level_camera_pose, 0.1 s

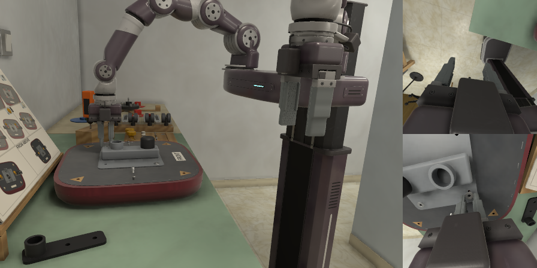R -292 260 924, 0 100 0, -96 0 -27, 18. L 165 87 477, 0 100 0, -27 0 96, 68. Base. Camera 1156, 1 23 97, 100 -4 0
R427565481500600500404500473018 L541522369500600500473500596068 B500500500

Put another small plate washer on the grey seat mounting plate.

R427568481500600500404500473017
